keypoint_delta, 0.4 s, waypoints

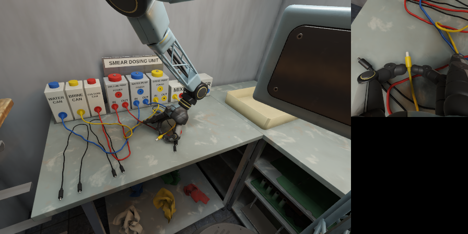R -31 525 597, -52 79 -31, -64 -12 76, 8, tips 0 -19 156, 30 110 169, 0 13 159, -30 119 161. Camera 1332, 4 56 83, 100 -7 0

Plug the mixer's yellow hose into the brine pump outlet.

R499492501494499506505501493t500511495i500504497m500483490r500492506
